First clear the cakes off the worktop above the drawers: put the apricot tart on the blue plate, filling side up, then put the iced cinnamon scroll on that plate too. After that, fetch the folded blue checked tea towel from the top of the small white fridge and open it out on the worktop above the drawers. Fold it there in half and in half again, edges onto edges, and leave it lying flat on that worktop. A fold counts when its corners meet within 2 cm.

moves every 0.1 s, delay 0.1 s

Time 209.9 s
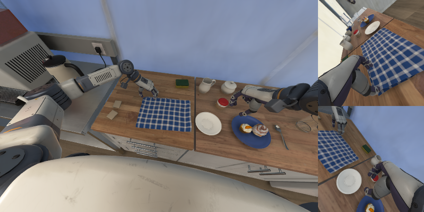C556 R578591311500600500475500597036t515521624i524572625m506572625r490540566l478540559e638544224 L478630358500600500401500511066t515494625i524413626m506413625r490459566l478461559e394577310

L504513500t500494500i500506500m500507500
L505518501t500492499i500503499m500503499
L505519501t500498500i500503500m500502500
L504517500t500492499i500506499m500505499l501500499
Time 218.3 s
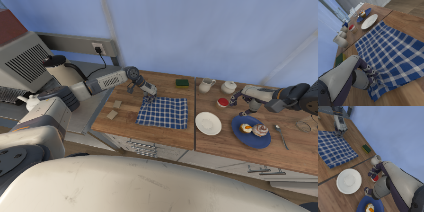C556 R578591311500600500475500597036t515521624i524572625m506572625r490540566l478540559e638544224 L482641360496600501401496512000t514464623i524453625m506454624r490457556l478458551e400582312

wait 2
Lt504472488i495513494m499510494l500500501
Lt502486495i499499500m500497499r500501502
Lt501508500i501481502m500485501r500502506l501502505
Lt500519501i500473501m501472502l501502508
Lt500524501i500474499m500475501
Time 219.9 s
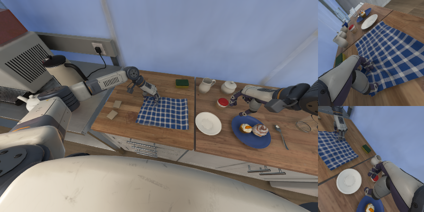C556 R578591311500600500475500597036t515521624i524572625m506572625r490540566l478540559e638544224 L482641360496600501401496512045t515483624i523423625m506424625r490460566l478461559e400582312

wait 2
L500497500
L501493500
L502487501
L503482502m499501499
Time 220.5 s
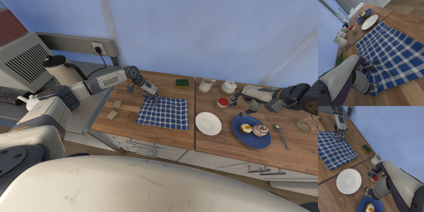C556 R578591311500600499475500597036t515521624i524572625m506572625r490540566l478540559e638544223 L482639360496600501401496512045t515483624i523423625m507423626r490460566l478461559e400581312

L505476503
L506473504
L506475504
L505481503499500500500
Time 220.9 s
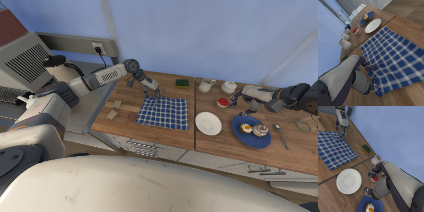C556 R578591311500600500475500597036t515521624i524572625m506572625r490540566l478540559e638544224 L484630361496600501401496512045t515483624i523423625m506424625r490460566l478461559e400578314

L503489502
hold
hold
R493505503500502500500t500493500i500507500m500507500 L498501500500499499500t500494500i500506500m500505500
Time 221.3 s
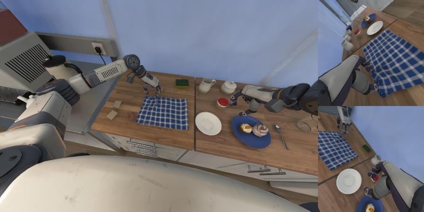C556 R578591311500600499475500597036t515521624i524572625m506572625r490540566l478540559e638544224 L485626361496600500401496512045t515483624i523423625m506424625r490460566l478461559e401576315

R485511506500504500500t500482500i500519500m500518500 L497502501t500488500i500512500m500511500
R475518510500506500500t500475500i500525500m500525500 L496504501500498499500i500512500m500511500
R469522513500507500500 L495505502t500489500i500512500m500511500
R463526514500508500500 L494506502500498499500t500490500i500505500m500510500
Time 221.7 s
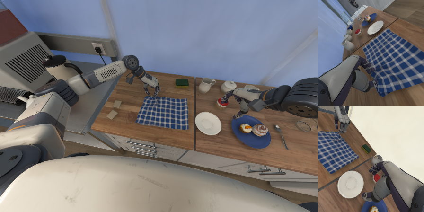C556 R572596313500600500481500598076t515502625i524593626m506593626r490540566l478540559e638541231 L483627362497600500401497510023t515472624i524435625m506434625r490460566l478461559e400577315

R460527515501508500500e486483566 L494505502500497499500t500497500i500505500m500504500
R460528515501509500500e478490571 L494505502500497499500t500497500i500504500m500504500
R460528515501509500500e474498570 L494505501500497499500t500498499i500502499m500501499
R460528515501509501500e470507566 L494506502t501490497i499505498m500505498r500500498l501499499
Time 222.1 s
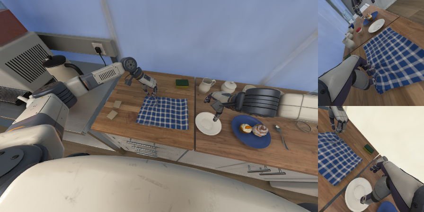C556 R556607319500600500492500600088t515495624i524598625m506598625r490540566l478540559e632535256 L481629362498600500400498507011t515466624i524441626m506441625r490460566l478461559e398578313

R461527515501509501500e465511562 L495506501500498499500t500497499i500502499m500501499r499500500l501500500
R461528515501509500500 L495505501500497499500t500492498i499505499m500504499r500500498l500500499
R462528515501508500500 L495505501t501488496i499507498m500505498r500500497l500500497
R466528512501507500500 L495507502500498500500t501487495i499507498m500506498l501500497
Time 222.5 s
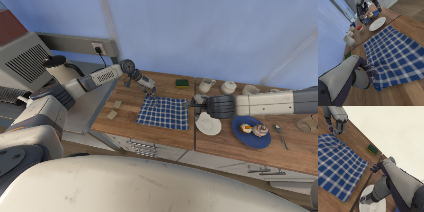C556 R540619325500600501504499600088t515495624i524598625m506598625r490540566l478540559e618539281 L479631363500600500400500503000t516459622i523445624m506445624r490460565l479461559e397579312

R473527509500506500500 L496508501t500504501i501497501m500498501r500500502l500500501
R479525506500505500500 L498509500500499500500t499508503i501496502m500496503r500500502l500500502
R485523504 L500508500r500500502l500500503
R488522503501503500500 L500508500r500500501
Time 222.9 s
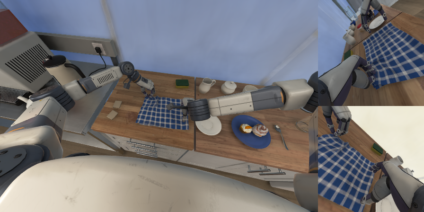C556 R530629328500600501511499599088t515495624i524598625m506598625r490540566l478540559e605548295 L478634363500600499400500502002t515461623i524444625m506444625r490460565l478461558e396580311

R490521502 L500508500m500499500
R490519502500502500500 L500508500
R492516502500502500500 L500506500
R495510501 L500504500
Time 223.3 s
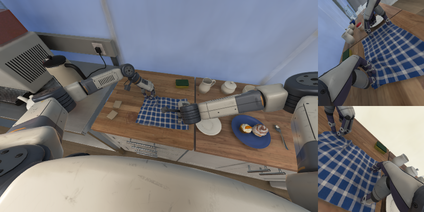C556 R526637329500600501514499599088t515495624i524598625m506598625r490540566l478540559e599554299 L478637363500600500400500501006t515463624i524443626m506443625r490460566l479461559e397581310

hold
hold
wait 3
R500502500 L500502500
R500504500 L500504500
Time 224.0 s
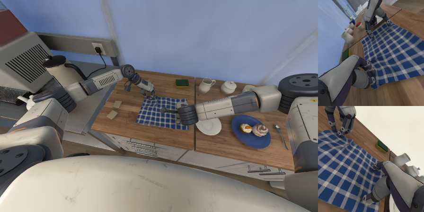C556 R525639329500600502515498599088t515495624i524598625m506598625r490540566l478540559e597557300 L478638363500600500400500502006t515463624i524443626m506443625r490460566l479461559e397582310

R500506500 L500506499
R500507500 L500507500
R500507500 L500507500
R500506500 L500506500
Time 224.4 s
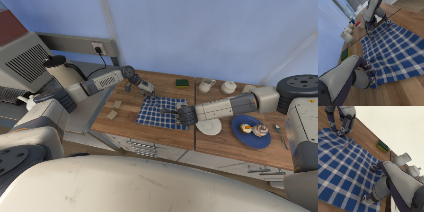C556 R525641329500600502515498599088t515495624i524598625m506598625r490540566l478540559e597558300 L478640363500600500400500502006t515463624i524443626m506443625r490460566l479461559e397582310

L500504500
R500502500 L500503500
hold
Lt501501500
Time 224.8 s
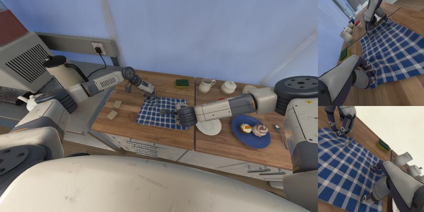C556 R525642330500600502515498599088t515495624i524598625m506599625r490540566l478540559e597559300 L478641364500600500400500502006t515463624i524443626m506443625r490460566l479461559e397583310

L500502500
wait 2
R502501500 Li500499500m501499501
R504501499
R506501499 L500501500
R507501499 Lm500498501
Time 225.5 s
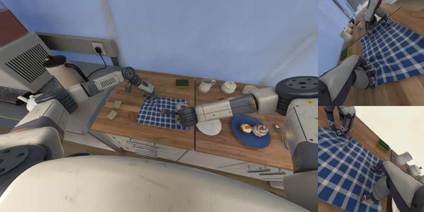C556 R526642329500600502515498599088t515495624i524598625m506599625r490540566l478540559e597559300 L478641363500600500400500502006t515464624i524443625m507443625r490460566l479461559e398583310

R507501499
R507501499
R507501499 L500502500
R507501499 Lt500500501
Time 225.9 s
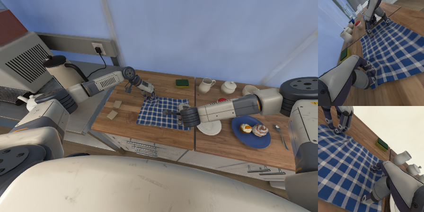C556 R528642329500600502515498599088t516495624i524598625m506599625r490540566l478540559e600558298 L478641363500600500400500502006t515464624i524443625m507443625r490460566l479461559e398583310

R507501499
R507501499t499500501m500499501
R505501499
hold
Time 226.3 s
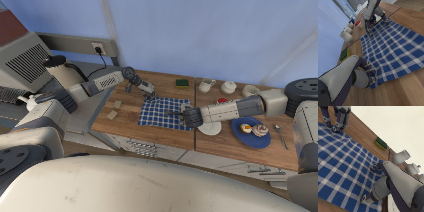C556 R531642328500600502515498599088t516495625i524598625m506598626r490540566l478540559e602558297 L478641364500600500400500501006t515463625i524442625m507443625r490460566l479461559e398583310

R501502500t499499500i500499500
R501502500t499504501i500496501m500498500r500501499 Lm499498501
Rt499509501i500494501m500495500r500500497l501500498 Lt500501500
R501501500t499513502i500493501m500493500 L500501500t500501499m499498500
R501497501m500495500r500500497l501501497 L500497500m500498500
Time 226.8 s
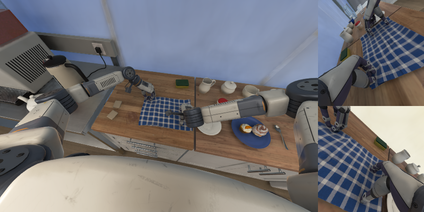C556 R531642328500600501515499599086t516496625i524596626m506598626r490540566l478540559e603557296 L478641363500600500400500501006t515463625i524442625m506443625r490460566l479461559e398583310

R501492501t499507500r500500497 L500492500500499499500
R502483501t499501499r500500497l500500498 L500486501500497498500
R503474499t500488497i500508499m500506499r500500502l500500502 L500483502500495497500m501501500
R506466498t500488498r499501504l500500502 L500480503500494496500
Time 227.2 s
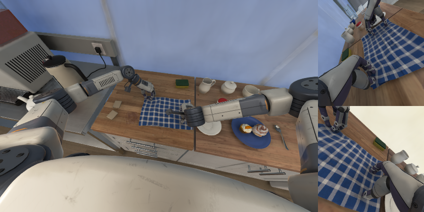C556 R532639328500600501515499599069t515507627i524590626m506592626r490540562l479540556e603555296 L478638363501600500400501500008t515464624i524442625m506441625r490460566l479461559e396582309

R505475498l500500502 L499486502500495497500m500502500
Rm500502500r500500502l500500501 L500493501
Rl500499501
R500500501
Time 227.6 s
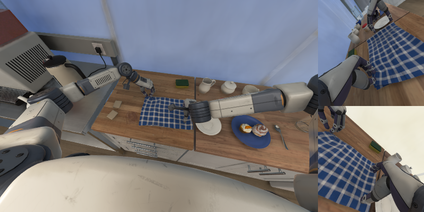C556 R533629328500600502515498599087t515496625i524598625m506598625r490541565l479540558e606549294 L478633364505600500400505494007t515464624i524442625m506442625r490460566l479461559e394581309

R502498499t500508500i500492500m500491500l500499501 Lt500509501i500491500m500491500
R509493496500498500500t500512500i500488500m500488500 L499500501500498498500t500512501i500488500m500488500
R518486493500495500500t500511500i500488500m500488500 L499501502501496496500t500510500i500490500
R528479489500492500500t500503500i500495500m500495500 L498501503502493495500
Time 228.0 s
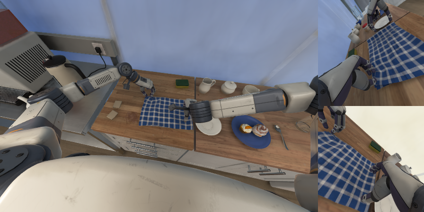C556 R534629327500600502515498599080t515499625i524594626m506594625r490540566l478539559e608548293 L478633364505600500400505494015t515468624i524438625m506439625r490460566l479461559e394581308

R535474487500491500500t500504500i500497500m500497500 L498502503502492494500
R538472485499490500500t500504500i500498500m500498500 L497501504502491493500
R538470485499490500500t500499500i500499500m500499500 L497502504502491492500
R538470485499490500500t500503500i500497500m500497500 L497502505502491492500
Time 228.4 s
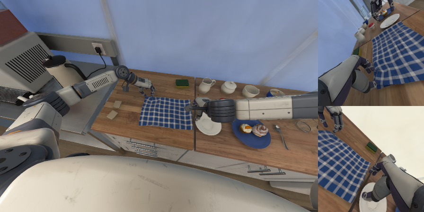C556 R547619323500600501503499600062t515508625i524585625m506585625r490540566l478539559e622541277 L478634366513599503402513483030t515475624i524431626m506431625r490460566l479461559e391583305

R537471485499490500500t500501500i500501500m499500500 L498502504502491493500
R538471485499490500500i500501500m500501500e525504428 L497502504502491493500
R538471485500490500500i500501500m500501500 L497502505502491493500
R538472486500491500500 L497503504502491493500
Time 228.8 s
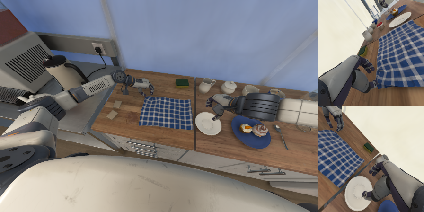C556 R562607317500600500489500599059t515510625i524584625m506584625r490540566l478539559e634538250 L477634368522597508407524472030t515475624i524431626m506431625r490460566l479461559e387584301

R534474488500491500500 L498502504502492493500
R526479490499493500500 L498502503501494495500
R518486493499494499500 L499501503501496496500
R509493497 L500501502500498498500
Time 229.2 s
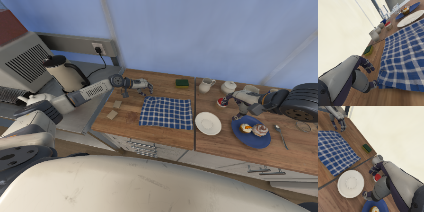C556 R575597312499600500478499597060t515510625i524584625m506584625r490540566l478539559e638544227 L476635370530595513413533463030t515475624i524431626m506431625r490460566l479461559e385586297

hold
R500500501500500500500 L500500500
hold
R500501500
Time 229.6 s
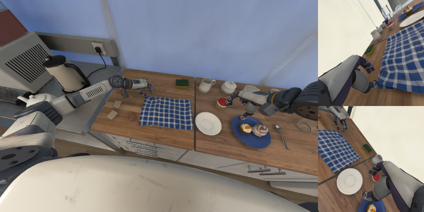C556 R577595311500600500475500597060t515510625i524584625m506584625r490540566l478539559e638545224 L476635370531594514414534461030t515475624i524431626m506431625r490460566l479461559e385587296

L500504500
L500509500
R500500500 L500513500
L500513500
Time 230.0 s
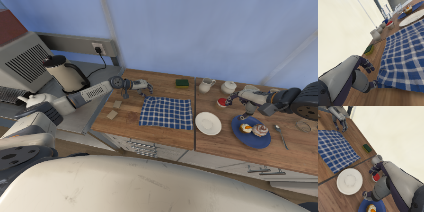C556 R577595311500600500475500597060t515510625i524584625m506584625r490540566l478539559e638545224 L476637370531594514414534461030t515475624i524431626m506431625r490460566l479461559e385587296

L500510500
hold
L500502500
hold
hold
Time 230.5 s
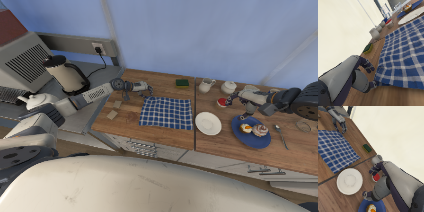C556 R577595311500600500475500597060t515510625i524584625m506584625r490540566l478539559e638545224 L476640370531594514414534461029t515475624i524431626m506431625r490460566l479461559e386589296

Lt500502501
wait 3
L501502500
L502501502t500503500
L503501503
L503502504
L503501504
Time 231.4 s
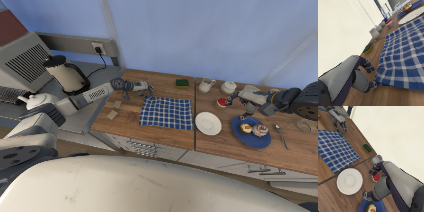C556 R577595311500600500475500597060t515510625i524584625m506584625r490540566l478539559e638545224 L476640370531594514414534461030t515476624i524431626m506431625r490460566l479461559e387589297

L503501504
L503501504
hold
hold
